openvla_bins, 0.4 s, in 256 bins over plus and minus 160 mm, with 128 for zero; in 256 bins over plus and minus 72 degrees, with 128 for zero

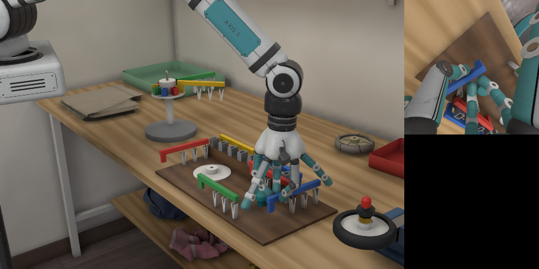R 163 126 1128, -1 94 33, -53 -29 80, 20, tips 0 -18 146, 113 -37 129, 10 14 147, -10 15 146, -112 -37 129. Base. Camera 1387, -5 -93 -36

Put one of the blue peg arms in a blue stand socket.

128 129 129 128 128 128 18 128 130 128 128 128 128 126 125 129 129 125 128 128 128 128 128 128 128
